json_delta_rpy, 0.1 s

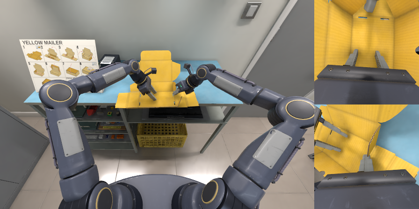R 580 -111 36, 27 49 -83, 56 -78 -28, 0. L 578 15 18, 0 -51 -86, -100 0 -1, 49. Base. Head 0 49. Camera 51 -1 535, 66 0 -75, 0 -100 0

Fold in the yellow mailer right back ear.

{"right": {"position": {"x": -8.3, "y": -11.8, "z": 4.7}, "rotation": {"roll": -0.9, "pitch": -1.7, "yaw": -3.5}}, "left": {"position": {"x": -0.3, "y": -0.2, "z": 0.2}}}
